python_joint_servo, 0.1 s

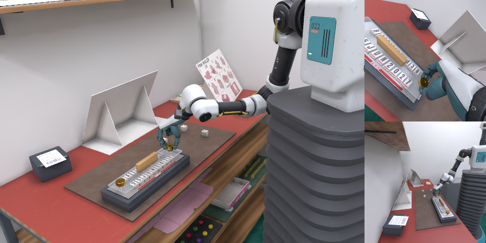R joints -10 21 112 -7 -77 52, 378 -384 89, 0 1 -100, 73 -68 -1, 22, tips 15 30 124, 24 67 125, 6 66 124, -10 42 56, -22 42 51. Torso joints 444. Base. Camera 641 618 637, -28 -87 -40, -94 33 -7
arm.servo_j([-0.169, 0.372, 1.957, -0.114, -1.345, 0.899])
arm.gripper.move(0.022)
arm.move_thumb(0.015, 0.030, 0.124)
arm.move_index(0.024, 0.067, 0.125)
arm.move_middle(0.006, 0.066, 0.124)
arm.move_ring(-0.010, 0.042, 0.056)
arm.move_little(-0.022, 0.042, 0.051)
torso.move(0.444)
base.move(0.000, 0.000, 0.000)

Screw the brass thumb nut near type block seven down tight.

arm.servo_j([-0.011, 0.204, 1.814, -0.407, -1.602, 1.224])
arm.gripper.move(0.007)
arm.move_thumb(0.016, 0.040, 0.120)
arm.move_index(0.022, 0.060, 0.124)
arm.move_middle(0.006, 0.062, 0.123)
arm.move_little(-0.021, 0.041, 0.052)
